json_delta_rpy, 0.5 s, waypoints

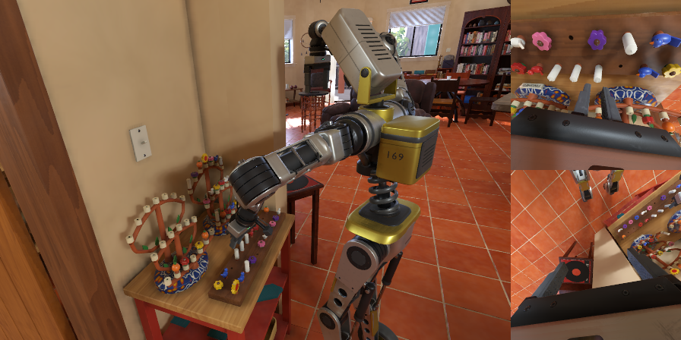R 327 -97 1329, 0 0 -100, 0 100 0, 110. L 315 390 857, 42 7 -91, -17 98 0, 20. Base. Camera -334 864 1456, 68 -62 -38, -69 -72 -6

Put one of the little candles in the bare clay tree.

{"left": {"position": {"x": -0.4, "y": -0.2, "z": -42.7}, "rotation": {"roll": 0.0, "pitch": 0.0, "yaw": 0.5}}}
